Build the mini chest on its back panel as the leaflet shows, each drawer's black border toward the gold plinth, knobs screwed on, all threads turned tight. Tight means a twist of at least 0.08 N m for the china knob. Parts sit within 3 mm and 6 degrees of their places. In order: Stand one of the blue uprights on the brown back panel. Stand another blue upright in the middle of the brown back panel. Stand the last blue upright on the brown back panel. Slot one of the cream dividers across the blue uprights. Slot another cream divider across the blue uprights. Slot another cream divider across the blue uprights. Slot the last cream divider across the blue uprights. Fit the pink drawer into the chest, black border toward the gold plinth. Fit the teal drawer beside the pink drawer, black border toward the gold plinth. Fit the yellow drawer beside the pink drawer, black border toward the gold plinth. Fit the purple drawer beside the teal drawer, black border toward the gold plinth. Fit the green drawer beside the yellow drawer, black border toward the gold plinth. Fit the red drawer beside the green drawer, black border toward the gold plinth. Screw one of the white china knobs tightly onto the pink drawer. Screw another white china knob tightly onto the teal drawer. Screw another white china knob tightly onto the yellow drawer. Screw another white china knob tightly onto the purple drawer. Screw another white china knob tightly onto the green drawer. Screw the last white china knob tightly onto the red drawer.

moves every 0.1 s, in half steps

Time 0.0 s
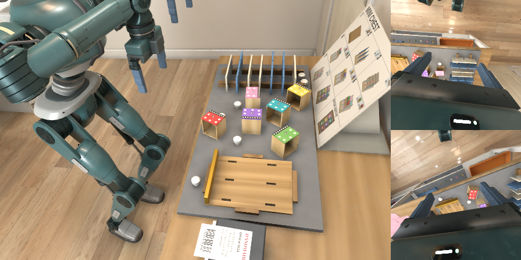C544 R460618427499600500537500593110e410572371 L480603495500600500537500593110e471560568

hold
B502498499
B506494495
B512489491
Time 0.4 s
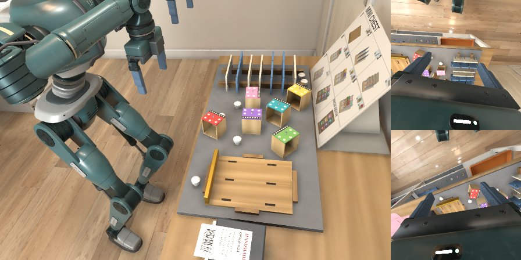C544 R460618424499600500538500593110e410572369 L481603492500600500538500592110e472560566

B518483486
B524477482
B529473479
B532469476
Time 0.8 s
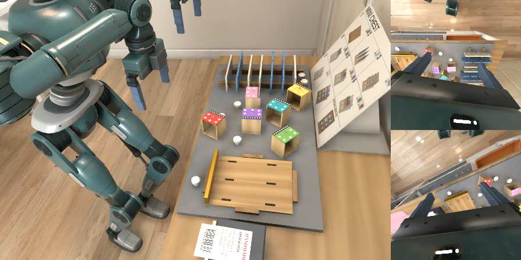C544 R462618408499600500542500591110e410572355 L486603476500600500543500590110e482560549

B535466474
B537465472
B538464472
B538464472
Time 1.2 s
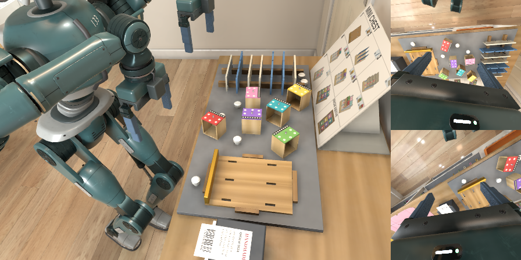C544 R464618378499600500551500586110e407572332 L495603442500600500551500586110e495560519

B536465472
B534466473
B532469476
B528473480
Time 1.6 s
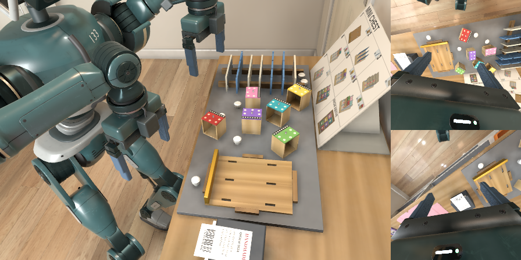C544 R463618352499600500557500582110e403572311 L499603414500600501558500582110e506560490

B523478483
B518484486
B512489490
B506494495
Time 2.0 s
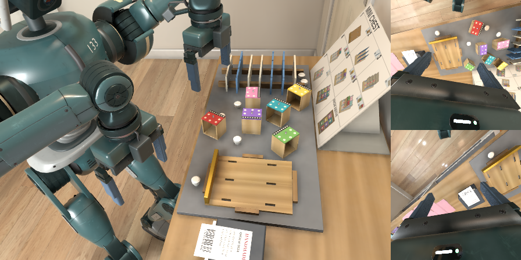C544 R462618340499600500560500580110e400572300 L500603400500600501561500580110e510560474

hold
hold
hold
hold
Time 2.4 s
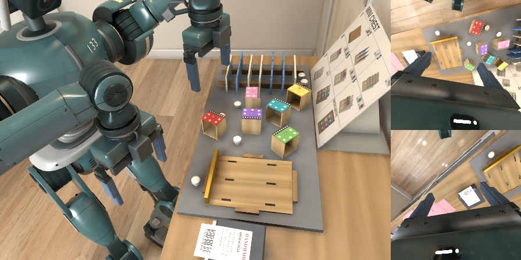C544 R462618340499600500560500580110e399572299 L500603401500600500561500580110e510560473

hold
E510504
E535513
E565524
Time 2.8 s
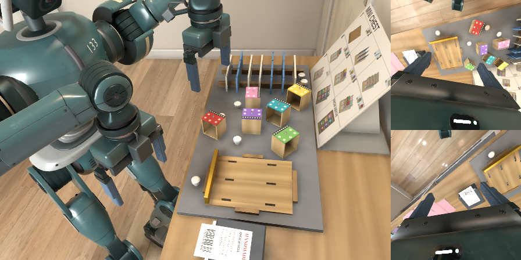C544 R462618340499600500560500580110e400572299 L500603401500600500561500580110e510560473

E584531
E582531
E559522
hold
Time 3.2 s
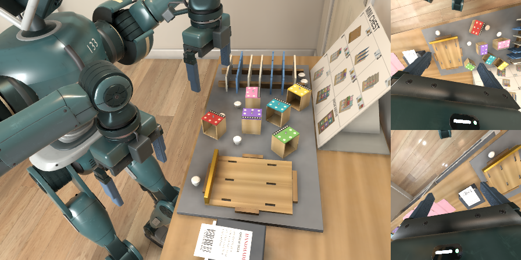C544 R462618340499600500560500580110e400572299 L500603401500600500561500580110e510560473

hold
hold
hold
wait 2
R493500495 L501500508500496500460
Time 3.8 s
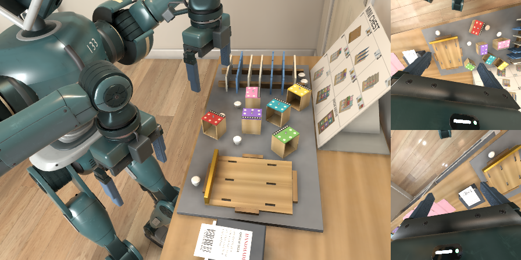C544 R462618340499600500560500580110e400572299 L500603401500600500561500580110e510560473

R482500488 L504500520500490500460
R458500473 L512504545500474500460
R438500457 L519512574500458500460
R427500451 L527528599500444500460
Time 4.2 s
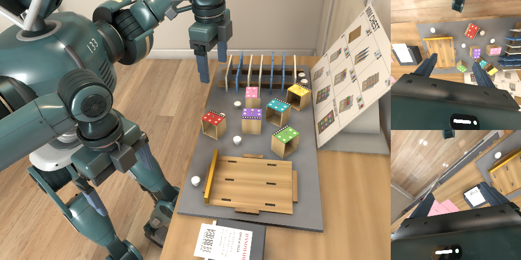C544 R454618334500600500560500580110e390574295 L502604410500600500545500590080e509563483

R429500452 L530544613500436500460
R452500468 L533554619500432500460
R474500483 L533560621500432500462
R491500493 L533562621502432500500
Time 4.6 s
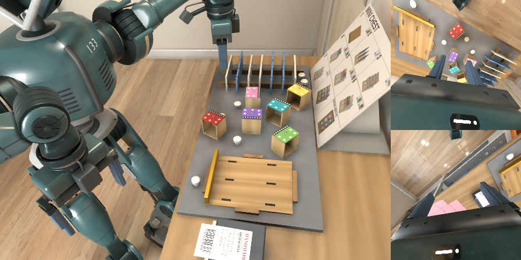C544 R443618327500600501560500580110e377577293 L509615435500600499496501600044e502580507

L533562621502430500500
L531562621500430500500
R500500500 L531562621500432500500e415588559
L533562619502432502500e414572551
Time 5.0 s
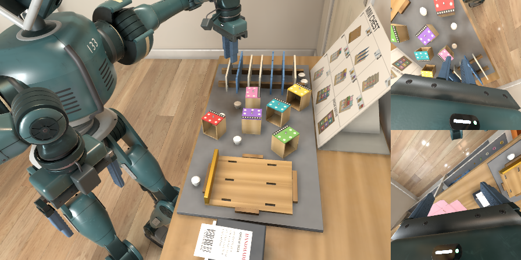C544 R442618327500600501560500580110e377577293 L515627459500600499452501588024e484601524

Re498494502 L535564619500432502500e411538544
L533564621502432500500e409502542
L533560619502432498500e419482532
L530556607502440498500e442486519
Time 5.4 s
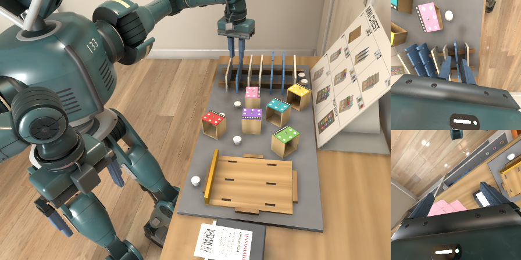C544 R442618327499600500560500580110e376576293 L522642487499600499412500547024e466604533

L525550590502450500500
L518534560502468500500
L510518531502484498500
L505508511
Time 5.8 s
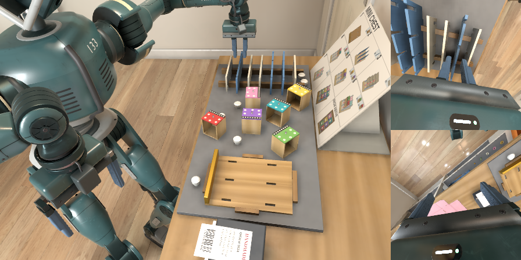C544 R442618327499600500560500580110e376576293 L525650501500600500402500522024e460604535

L502502502500498500500
hold
hold
hold
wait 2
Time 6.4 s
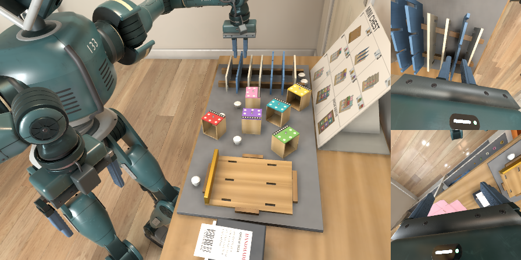C544 R442618327499600500560500580110e376576293 L526650501500600500402500521024e460603535

L496500501502502500500
L492504501
L494518503
L498534500
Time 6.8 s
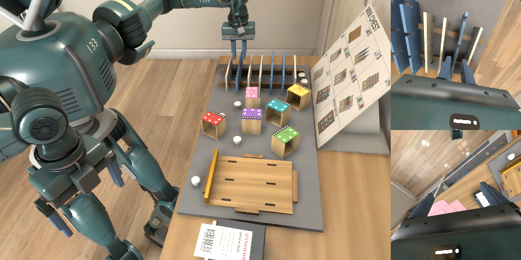C544 R442618327499600500560500580110e376576293 L525653502500600501402500522024e459603535

L500546500e502506498
L500552500e502508498
L500540500
L500524502
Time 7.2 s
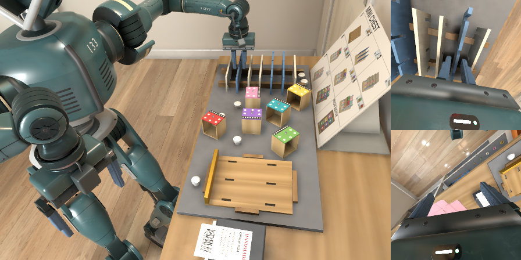C544 R442618327499600500560500580110e376576293 L525662502500600501402500522024e458604535

L500510500
hold
L500500500
L500500500502500500476
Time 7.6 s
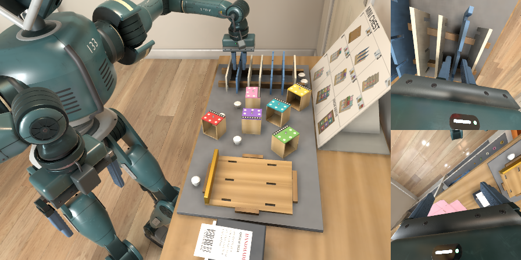C544 R442618327499600500560500580110e376576293 L525663502500600501402500522022e458604535

hold
hold
hold
hold
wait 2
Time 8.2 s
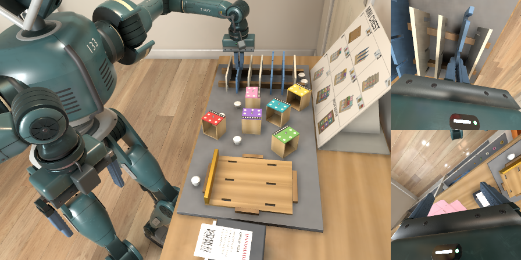C544 R442618327499600500560500580110e376576293 L524663502500600502402500522005e459604535

hold
L500490500
L500474500
L500444500
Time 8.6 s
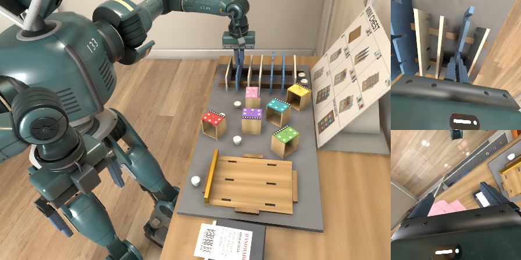C544 R442618327499600500560500580110e376576293 L525659502500600501402500522005e459604535

L500418500e502504500
L498410500e508492499
L500418498498500502500e512466500
L498446486500506502500e512464500
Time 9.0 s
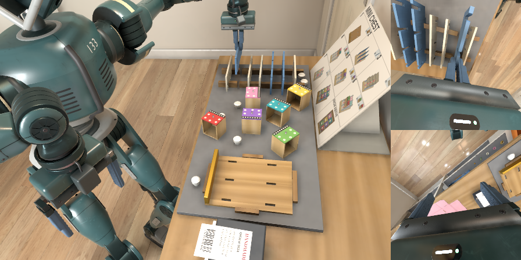C544 R442618327499600500560500580110e376576293 L525641501500600501403499523005e460600535

L500474468500512500500e516478498
L498492436500526500500e531492492
L496498406500540500500
L498498387500548500500
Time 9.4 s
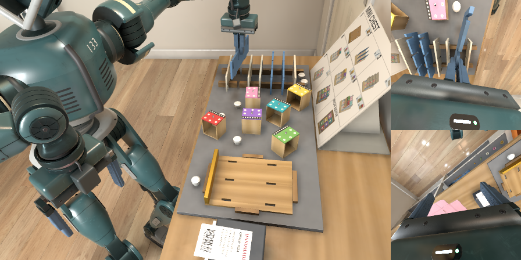C544 R442618327499600500560500580110e376576293 L524639485500600502410499544005e467597533

L497500377500550500500
L496500373498552500500
L494500374498552500500
L494500374498552500500
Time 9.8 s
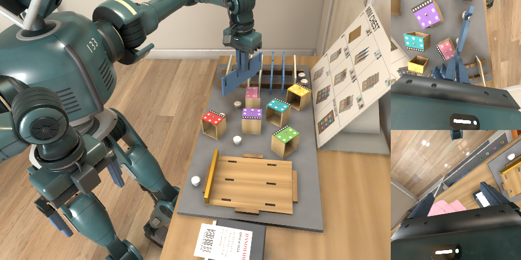C544 R442618327499600500560500580110e376576293 L523639458500600501434499576005e486594524

L496498373500554500500
L496498373500554500500
L496500373498552498500
L496500373498552498500e570486398
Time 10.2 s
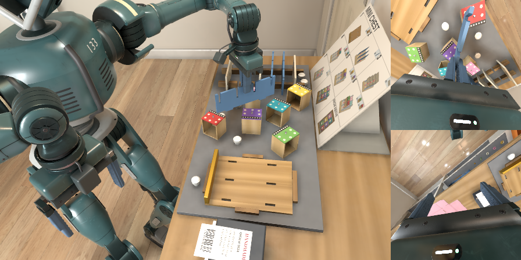C544 R442618327499600500560500580110e376576293 L523639430501600501470500595005e505593505

L496498373498552500500e563486389
L496498373498552500500e552488385
L495500380498552500500e540490384
L497500396498544498500
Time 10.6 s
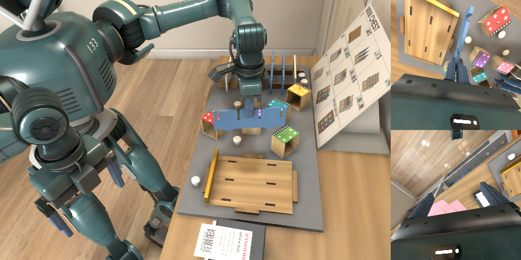C544 R442618327499600500560500580110e376576293 L522639403500600500509500600005e517590480

L498502418498534498500
L498516452500520498500
L499534480500508500500
L501554494498502500500
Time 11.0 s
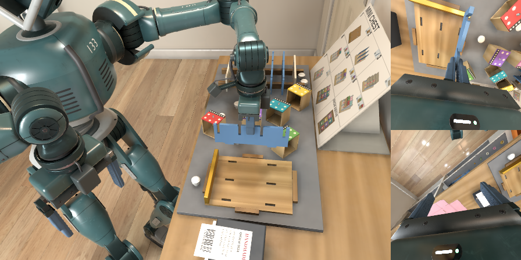C544 R442618327499600500560500580110e376576293 L522644394500600500521500598005e519591468

L502562498
L500548502
L500528502500500500500
hold
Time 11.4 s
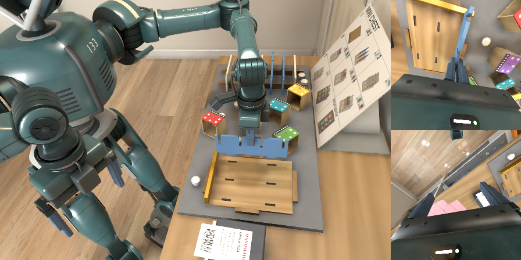C544 R442618327499600500560500580110e376576293 L522654394500600500522500598005e519595468

L500502500
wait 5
L506500499
L510504501
L508516501
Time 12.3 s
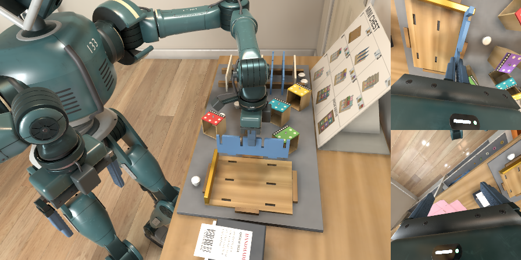C544 R442618327499600500560500580110e376576293 L523654394500600500522500598005e519596468

L504528501
L500532500
L498530500
L498520500
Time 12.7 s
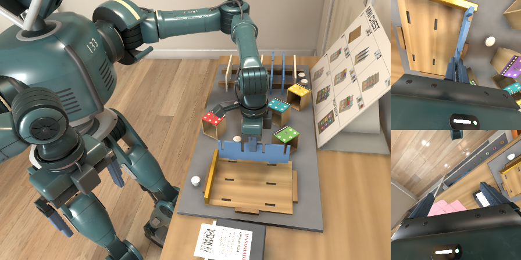C544 R442618327499600500560500580110e376576293 L523660394500600500522500598005e519598468

L498510500
L498506500
L500508500
L500510500
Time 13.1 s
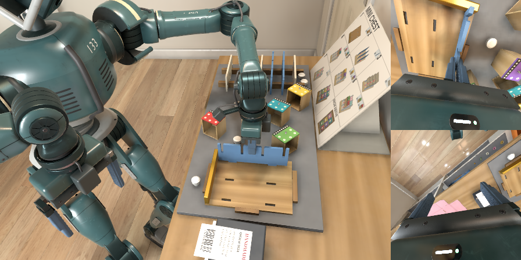C544 R442618327499600500560500580110e376576293 L523662394500600500522500598005e519599468

L500512500
hold
L500506500
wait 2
L500506500500500500519
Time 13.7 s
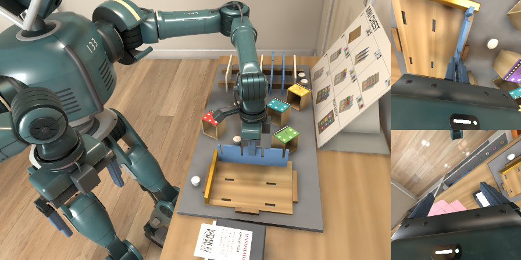C544 R442618327499600500560500580110e376576293 L523663394501600500522500598005e519600468

hold
hold
hold
hold
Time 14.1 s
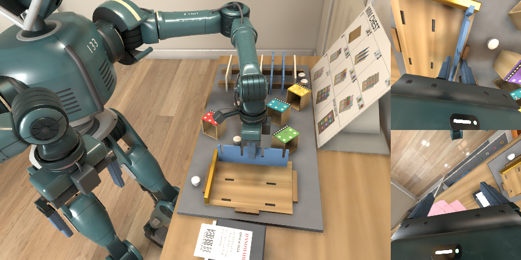C544 R442618327499600500560500580110e376576293 L523664394501600500522500598024e519600468

hold
L502494500
L500482500
L500464500
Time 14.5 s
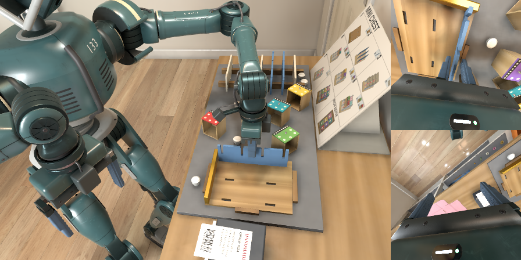C544 R442618327499600500560500580110e376576293 L523662394501600500522500598024e519599468

L500444500
L503446508500498500500
L506466519500492500500
L514486545500480500500
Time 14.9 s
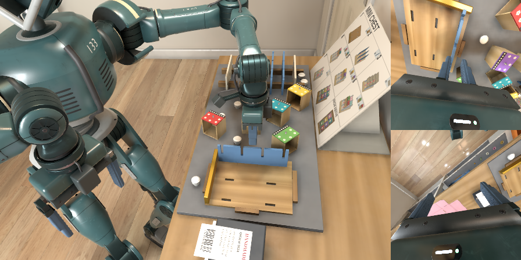C544 R442618327499600500560500580110e376576293 L524652397501600499517501599024e519596471

L523496574502466500500e487494570
L531500599500456500500e479492587
L534502611500450502500
L537502616500448502500
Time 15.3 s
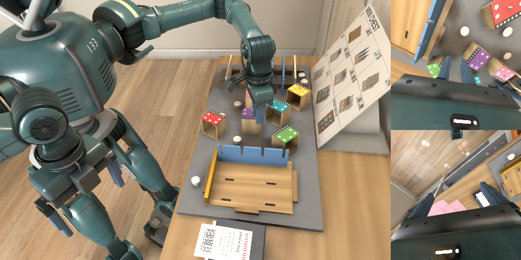C544 R442618327499600500560500580110e376576293 L531652419501600500483500599024e514595489

L539502618502448500500
L539502620502448500500
L537502620500446500500
L537502618500446500500
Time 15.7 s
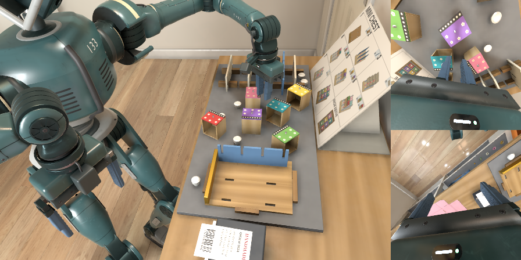C544 R442618327499600500560500580110e376576293 L539652445501600500445500584024e503595508

L537502618502448502500
L539502618502448502500
L539502618500446500500
L537502618500446500500
